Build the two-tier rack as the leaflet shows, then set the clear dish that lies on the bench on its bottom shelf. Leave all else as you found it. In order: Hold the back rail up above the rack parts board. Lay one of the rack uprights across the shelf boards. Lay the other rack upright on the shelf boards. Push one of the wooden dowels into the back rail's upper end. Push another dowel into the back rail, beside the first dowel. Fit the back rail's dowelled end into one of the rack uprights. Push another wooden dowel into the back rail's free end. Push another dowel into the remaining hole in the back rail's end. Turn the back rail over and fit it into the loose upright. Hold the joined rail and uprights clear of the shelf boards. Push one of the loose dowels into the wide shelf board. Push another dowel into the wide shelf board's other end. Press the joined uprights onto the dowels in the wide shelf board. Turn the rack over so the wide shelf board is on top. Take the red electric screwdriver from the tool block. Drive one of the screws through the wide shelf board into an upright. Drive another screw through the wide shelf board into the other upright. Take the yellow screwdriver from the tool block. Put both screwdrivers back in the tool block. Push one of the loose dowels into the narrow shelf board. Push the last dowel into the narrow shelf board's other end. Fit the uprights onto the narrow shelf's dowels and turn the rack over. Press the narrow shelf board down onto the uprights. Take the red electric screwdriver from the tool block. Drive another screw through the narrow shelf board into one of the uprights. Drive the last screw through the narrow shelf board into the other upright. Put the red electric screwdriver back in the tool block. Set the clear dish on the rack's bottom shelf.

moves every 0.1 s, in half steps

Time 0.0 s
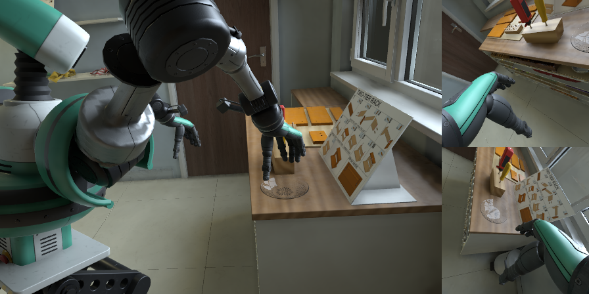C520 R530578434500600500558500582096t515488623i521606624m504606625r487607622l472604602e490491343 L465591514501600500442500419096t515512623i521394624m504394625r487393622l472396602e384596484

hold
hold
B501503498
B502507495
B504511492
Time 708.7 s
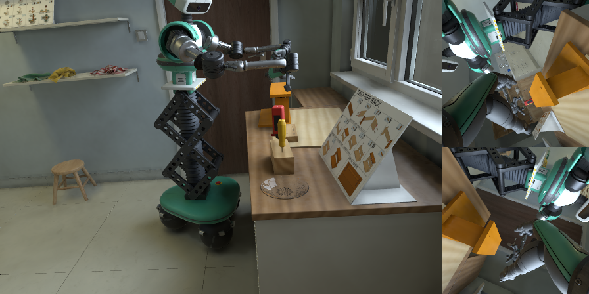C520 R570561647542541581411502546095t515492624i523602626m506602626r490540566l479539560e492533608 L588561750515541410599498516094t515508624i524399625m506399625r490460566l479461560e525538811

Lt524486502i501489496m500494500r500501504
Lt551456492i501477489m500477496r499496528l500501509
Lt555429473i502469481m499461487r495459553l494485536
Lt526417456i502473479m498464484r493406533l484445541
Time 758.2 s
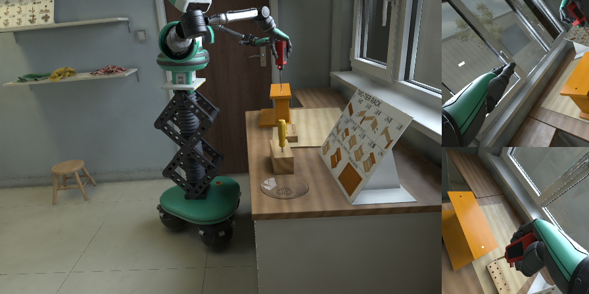C520 R568536657497600501590502544032t494523621i522564624m506574625r488581621l473569610e478491599 L579545784547578458447563557029t555396574i527356597m504347602r482355597l460377585e473490843

R501468612500490500500e551464538
R499470611500488500500e554466544
R502472611500490500500e554470549
R508480612502490499500e555470556
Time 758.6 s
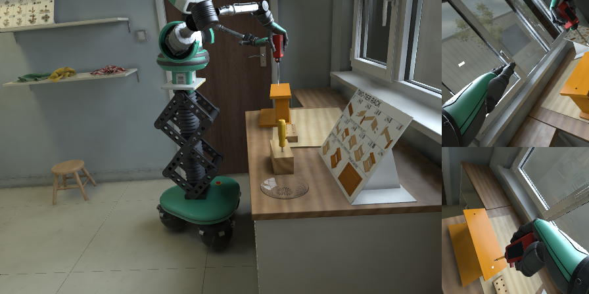C520 R569530681497600501586503551032t494523621i522564624m506574625r488581621l473569610e489484608 L579545784547578458447563557029t555396574i527356597m504347602r482355597l460377585e473490843

R512490611502490499500t519546481e557476562
R517498610502492499500e558480569
R518504609500492500500e556486573
R519506603499492498500e552492574
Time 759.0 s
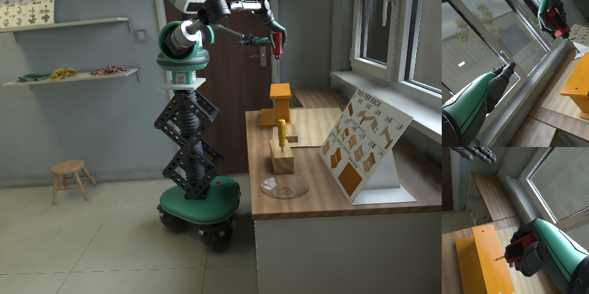C520 R572530705496600501583503556032t494522621i522565624m506574625r488581621l473569610e502480623 L579544784547578458447563557029t555396574i527356597m504347602r482355597l460377585e473490843

R518506596500494497500e545496572
R516504584502496499500e535498566
R513506574502494499500e530502560
R513508564e524504552
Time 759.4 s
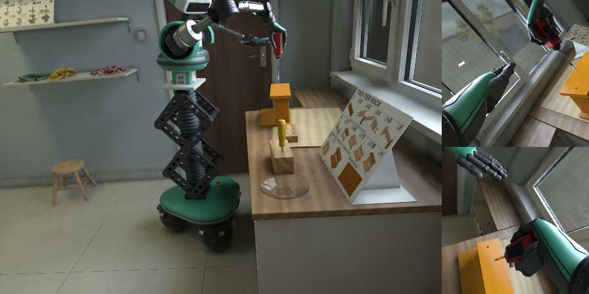C520 R576531723496600501580503560032t494522621i522565624m506574625r488581621l473569610e511479638 L579545784547578458447563557029t555396574i527356597m504347602r482355597l460377585e473490843

R510510554500496497500e518504545
R505522532e513510526
R503526513e508510509
R501516502e503506500
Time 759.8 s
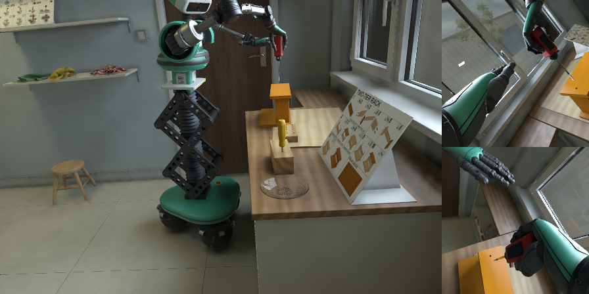C520 R578536731497600501579502562032t494522621i522565624m506574625r488581621l473569610e514481644 L579545785547578458447563557029t555396574i527356597m504347602r482355597l460377585e473490843

Re499500498
hold
hold
R499502508
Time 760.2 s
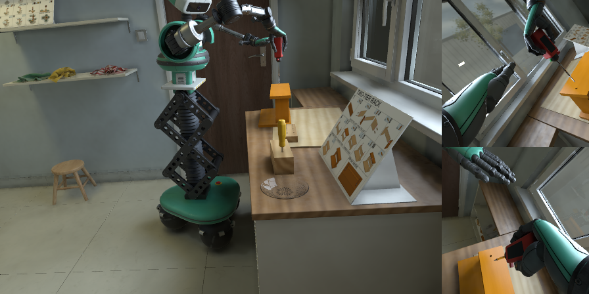C520 R578537731497600501579502562032t494522621i522565624m506574625r488581621l473569610e514481644 L579545784547578458447563557029t555396574i527356597m504347602r482355597l460377585e473490843

R498504517503500500500
R498506520
R500504516
R499502511502500499500r500493500
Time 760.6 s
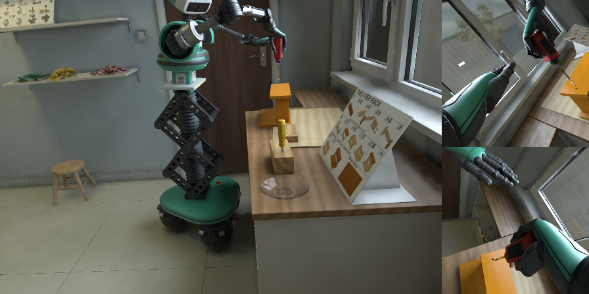C520 R578538735497600502579501562032t494522621i522565624m506574625r488581621l473569610e515482646 L579545784547578458447563557029t555396574i527356597m504347602r482355597l460377585e473490843

R499502506
R498502501
hold
hold
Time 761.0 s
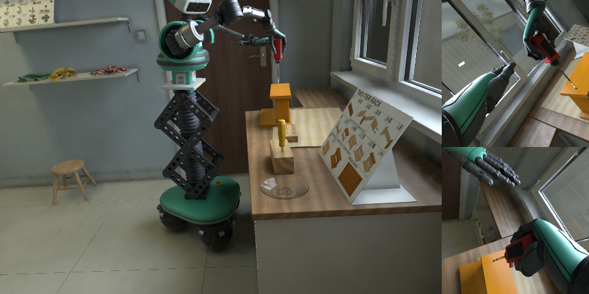C520 R577539736497600503579501562032t495522621i522565624m506574625r488581622l473569610e515483647 L579545784547578458447563557029t555396574i527356597m504347602r482355597l460377585e473490843

hold
R499498498
R499500498
hold
R499500498
R497502500
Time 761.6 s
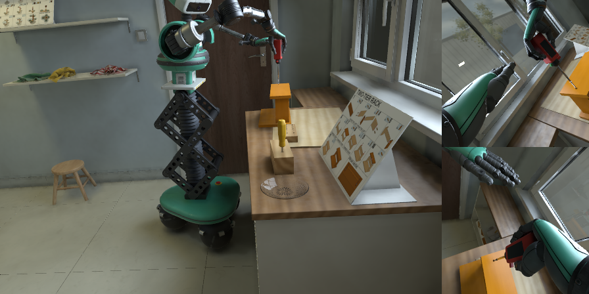C520 R577540736497600503579501562032t495522621i522565624m506574625r488581622l473569610e515483646 L579545784547578458447563557029t555396574i527356597m504347602r482355597l460377585e473490843

R497506500
R500506500
R500506500
R500506500
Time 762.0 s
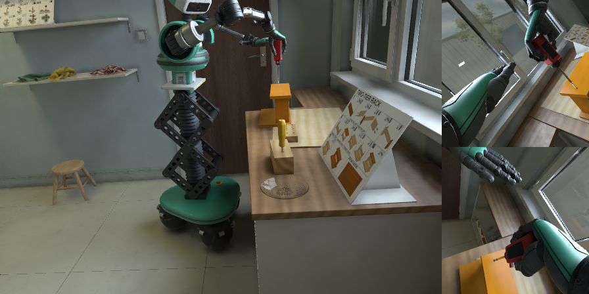C520 R577541736497600503579501562032t495522621i522565624m506574625r488581622l473569610e516484646 L579545784547578458447563557029t555396574i527356597m504347602r482355597l460377585e473490843

R497508500
R497510500
R499510498
R500508500
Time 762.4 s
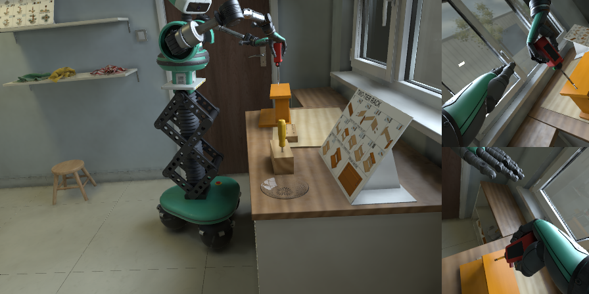C520 R577544736497600503579501562032t495522621i522565624m506574625r488581622l473569610e516485646 L579545784547578458447563557029t555396574i527356597m504347602r482355597l460377585e473490843

R500504500
R498502501
hold
R500498500
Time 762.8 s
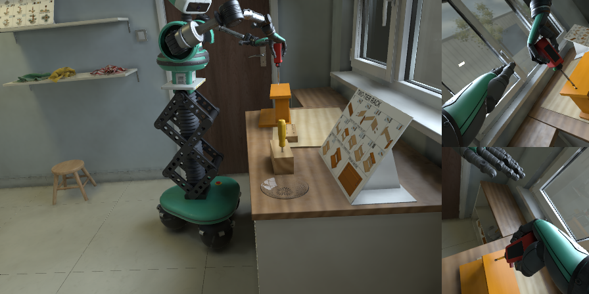C520 R577545736497600503579500562032t494522621i522565624m506574625r488581622l473569610e516485646 L579544784547578458447563557029t555396574i527356597m504347602r482355597l460377585e473490843

hold
hold
hold
hold
hold
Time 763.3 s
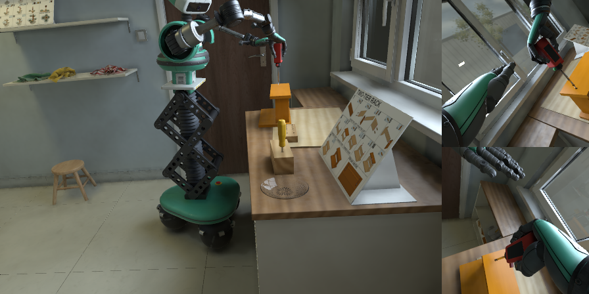C520 R577545736497600503579501562032t494522621i522565624m506574625r488581622l473569610e516485646 L579545784547578458447563557029t555396574i527356597m504347602r482355597l460377585e473490843

hold
R499504498
R499510498
R499514498
R500518500
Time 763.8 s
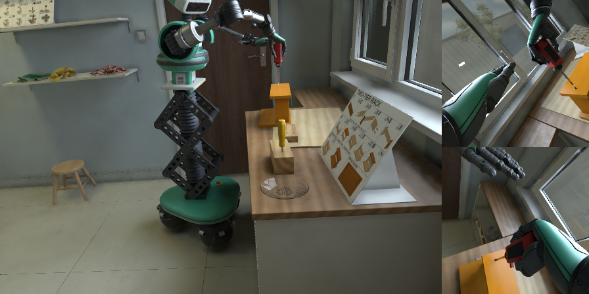C520 R577545736498600503579500562032t494523620i522564624m506574625r488581622l473569610e516485646 L579544784547577458447563557029t555396574i527356597m504347602r482355597l460377585e473490843

R500522500t520546482m499483494r500492499
hold
R500524497
hold
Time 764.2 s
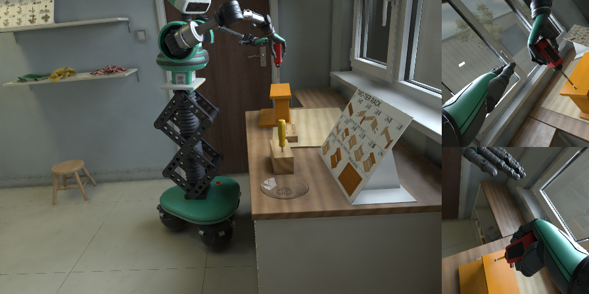C520 R577545736498600503579499562031t493523620i522564624m507573625r488580622l473569610e516485646 L579544784547577458447563557029t555396574i527356597m504347602r482355597l460377585e473490843

R500526497t525548480i498480492m498484495r500493499
hold
hold
R502526499
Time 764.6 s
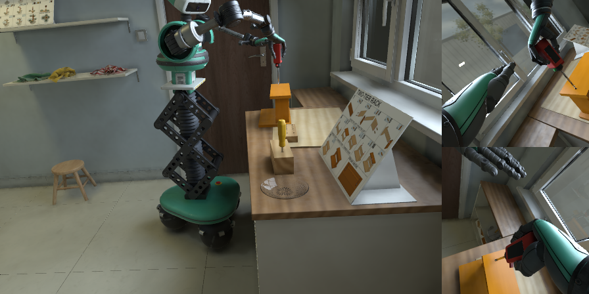C520 R577545736498600503578499562032t496522621i522565624m506574625r488580621l473569610e516485646 L579544784547577458447563557029t555396574i527356597m504347602r482355597l460377585e473490843

hold
hold
hold
R503526497
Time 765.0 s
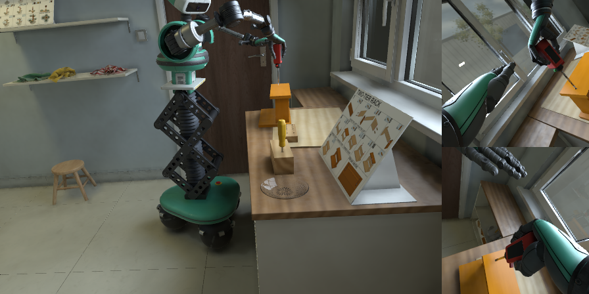C520 R577546736498600503578500562032t496522621i522565624m506574625r488580621l473569610e516486647 L579544784547577458447563557029t555396574i527356597m504347602r482355597l460377585e473490843

hold
hold
R500526497
hold
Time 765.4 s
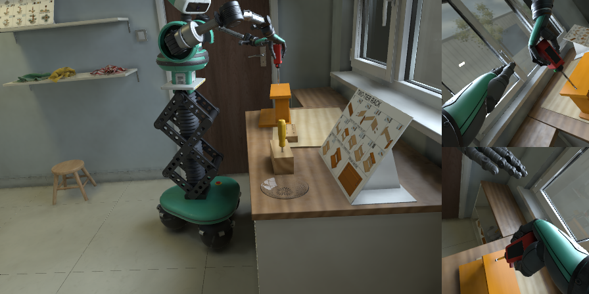C520 R577546736498600503578500562032t495522621i522565624m506574625r488580621l473569610e517486647 L579544784547577458447563557029t555396574i527356597m504347602r482355597l460377585e473490843

hold
R503526497
hold
hold
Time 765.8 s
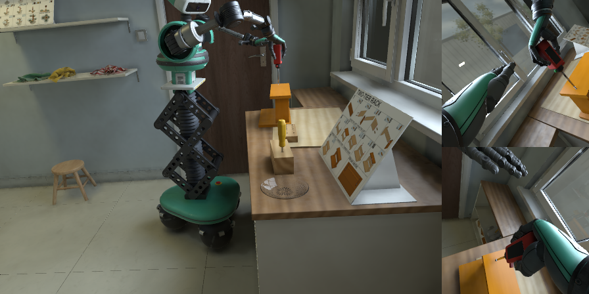C520 R577547736498600503578500562032t495522621i522565624m506574625r488580621l473569610e517486647 L579544784547577458447563557029t555396574i527356597m504347602r482355597l460377585e473490843

R500526497
hold
R503526497
R503526497
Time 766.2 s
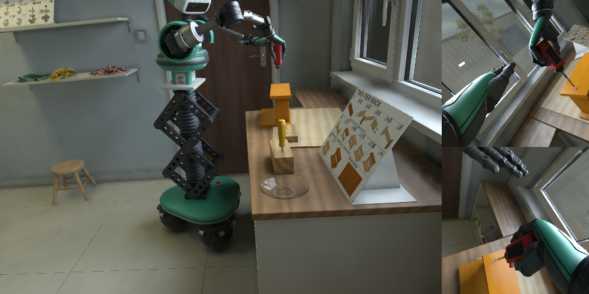C520 R577547736498600503578500562032t495522621i522565624m506574625r488580621l473569610e517486646 L579544784547577458447563557029t555396574i527356597m504347602r482355597l460377585e473490843

hold
hold
R502526496
hold
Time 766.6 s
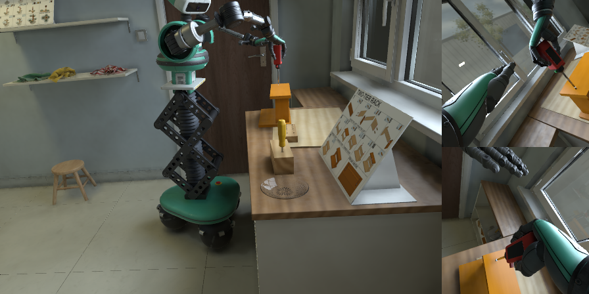C520 R577547736498600503578500562032t495522621i522565624m506574625r488580621l473569610e517486646 L579544784547577458447563557029t555396574i527356597m504347602r482355597l460377585e473490843

R503526497
R503526497
R502526499
hold
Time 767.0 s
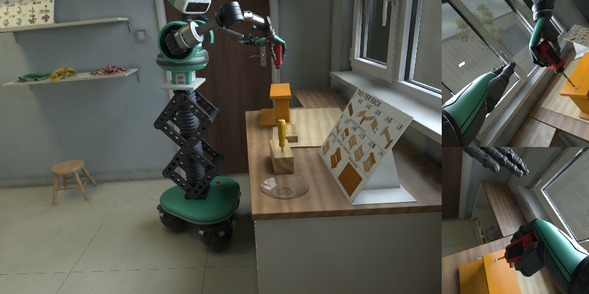C520 R577547736498600503578500562032t495522621i522565624m506574625r488580621l473569610e517486647 L579544784547577458447563557029t555396574i527356597m504347602r482355597l460377585e473490843

R502526496
R502526496
hold
R503526497
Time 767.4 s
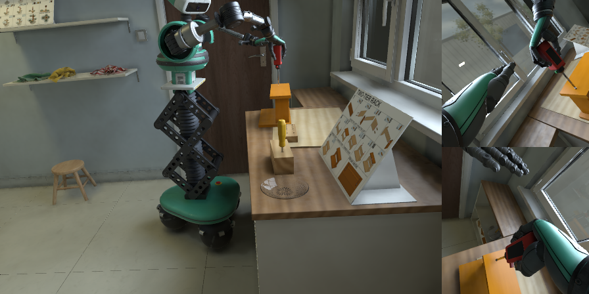C520 R577548736498600503578500563032t495522621i522565624m506574625r488580621l473569610e517487646 L579544784547577458447563557029t555396574i527356597m504347602r482355597l460377585e473490843

R503528497
hold
hold
hold
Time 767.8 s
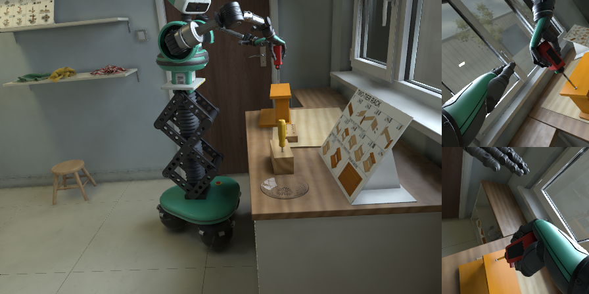C520 R577548736498600503578500563032t495522621i522565624m506574625r488580621l473569610e517487647 L579544784547577458447563557029t555396574i527356597m504347602r482355597l460377585e473490843

hold
hold
hold
R500526497
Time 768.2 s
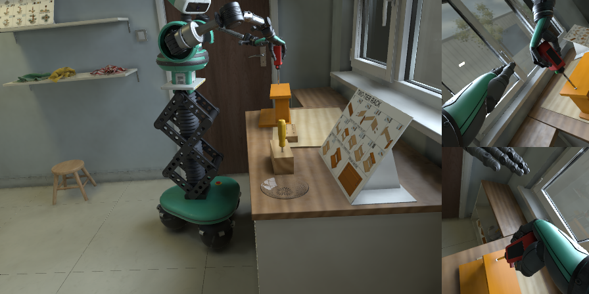C520 R577548736498600503578500563032t495522621i522565624m506574625r488581621l473569610e517487647 L579544784547577458447563557029t555396574i527356597m504347602r482355597l460377585e473490843

hold
R503526497
hold
R503526497
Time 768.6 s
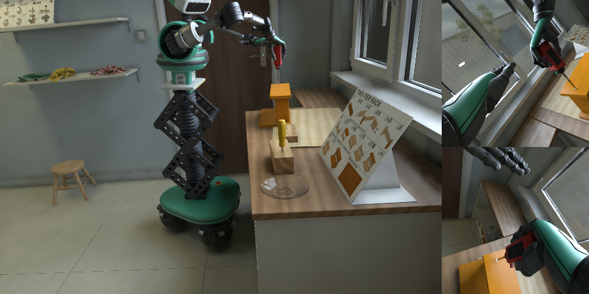C520 R577548736498600503578500563032t494522621i522565624m506574625r488581621l473569610e517487647 L579544784547577458447563557029t555396574i527356597m504347602r482355597l460377585e473490843

hold
R502526496
hold
R502528496
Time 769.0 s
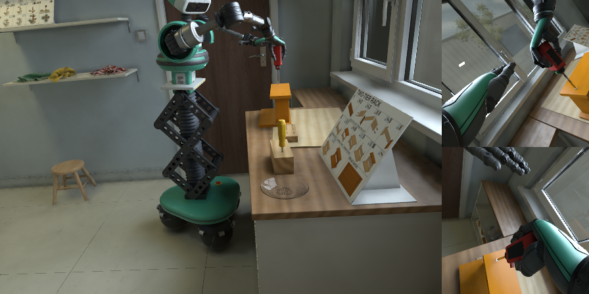C520 R577548736498600503578500563032t494523621i522565624m506574625r488581621l473569610e517487646 L579544784547577458447563557029t555396574i527356597m504347602r482355597l460377585e473490843

hold
R503526497
hold
R503526497
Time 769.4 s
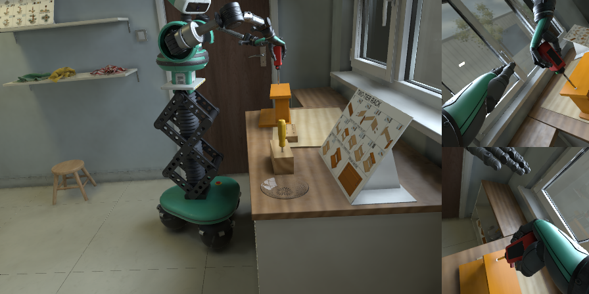C520 R577549736498600503578500563032t494523620i521564624m506574625r488581621l473569610e517487647 L579544784547577458447563557029t555396574i527356597m504347602r482355597l460377585e473490843

hold
R502526496
hold
hold
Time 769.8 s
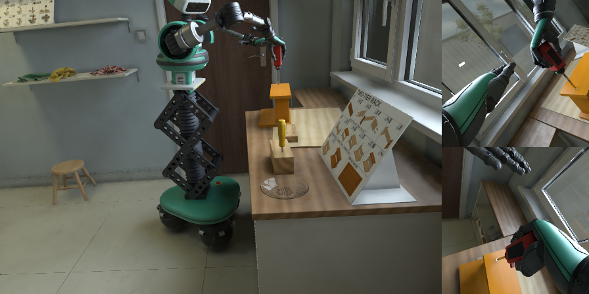C520 R577549736498600503578500563032t494523620i521564624m506574625r488581621l473569610e517487646 L579544784547577458447563557029t555396574i527356597m504347602r482355597l460377585e473490843

R503528497
hold
hold
hold
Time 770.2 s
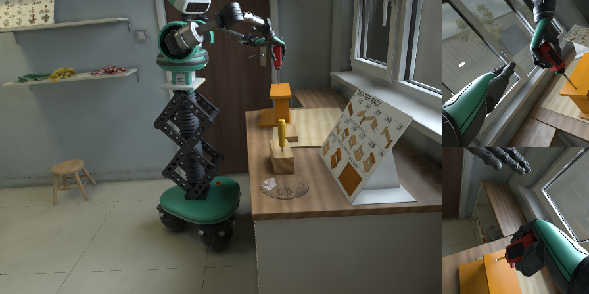C520 R577549736498600503578500563031t493523620i521564624m506574625r488581621l473569610e517487647 L579544784547577458447563557029t555396574i527356597m504347602r482355597l460377585e473490843

hold
hold
hold
hold
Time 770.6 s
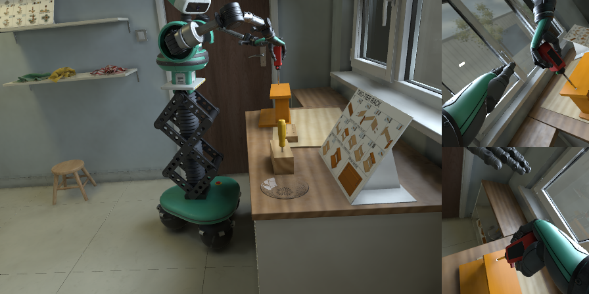C520 R577549736498600503578500563031t493523620i521564624m506574625r488581621l473569610e517487647 L579544784547577458447563557029t555396574i527356597m504347602r482355597l460377585e473490843

hold
R502526496
R502528496
hold
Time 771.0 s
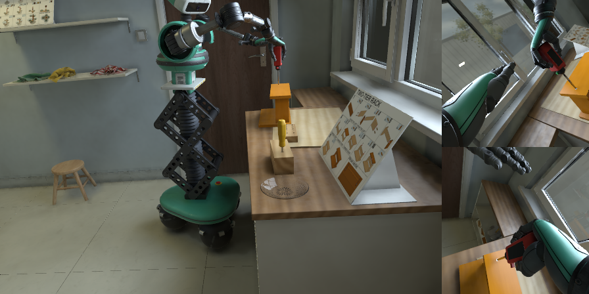C520 R577549736499600503578499563031t493523620i521564624m506574625r488581621l473569610e517487646 L579544784547577458447563557029t555396574i527356597m504347602r482355597l460377585e473490843

hold
hold
hold
hold
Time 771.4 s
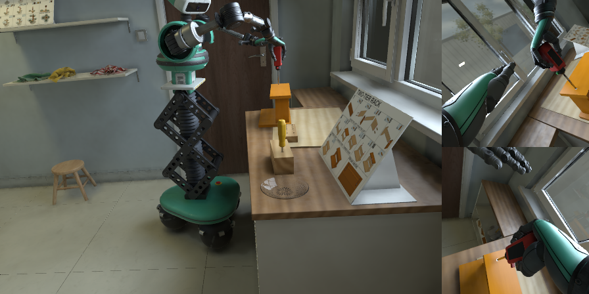C520 R577549736499600503578499563031t492523620i521563624m506574625r488581621l473569610e517487646 L579544784547577458447563557029t555396574i527356597m504347602r482355597l460377585e473490843

hold
hold
hold
hold
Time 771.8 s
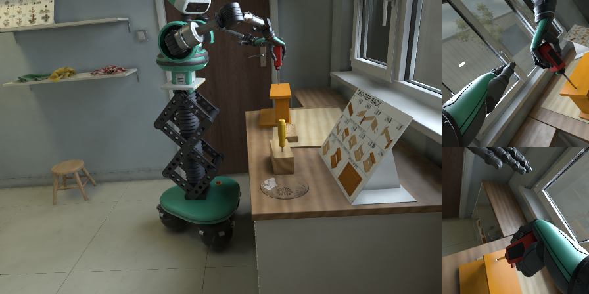C520 R577549736499600503578499563031t492523620i521563624m506574625r488581621l473569610e517487646 L579544784547577458447563557029t555396574i527356597m504347602r482355597l460377585e473490843

hold
hold
hold
R505528496
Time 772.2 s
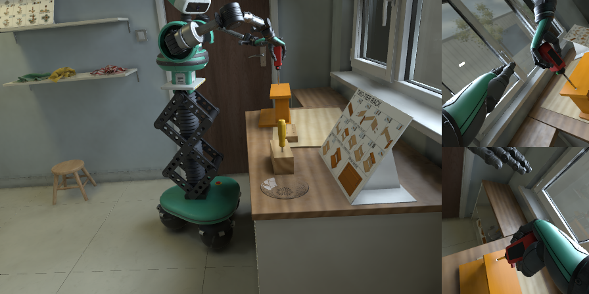C520 R577549736499600503578499563031t492523620i521563624m506574625r488581621l473569610e517487646 L579544784547577458447563557029t555396574i527356597m504347602r482355597l460377585e473490843

hold
R502528496
hold
hold
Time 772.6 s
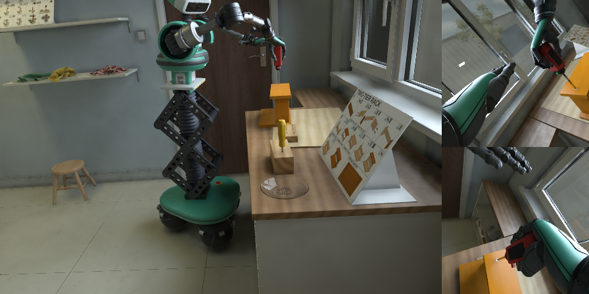C520 R577549736499600503577499563030t491523619i521563624m507574625r487581621l473569610e517487646 L579544784547577458447563557029t555396574i527356597m504347602r482355597l460377585e473490843

hold
hold
hold
hold
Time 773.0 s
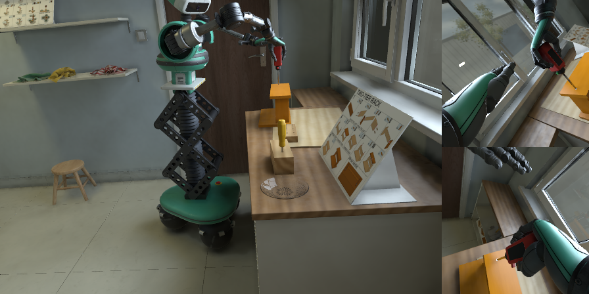C520 R577549736499600503577499563030t491523619i521563624m507574625r487581621l473569610e517487646 L579544784547577458447563557029t555396574i527356597m504347602r482355597l460377585e473490843

hold
hold
R505506496
R505484496
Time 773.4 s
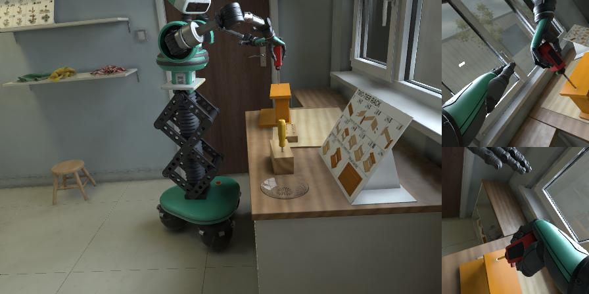C520 R577549736498600502578500563032t494523620i522565624m506574625r487581621l473569610e517487646 L579544784547577458447563557029t555396574i527356597m504347602r482355597l460377585e473490843

R503456495
R496436485501504502500t520548479i498477490
R476452455500508500500t516548479i498475490e475468459
R460484422500514500500e461468429
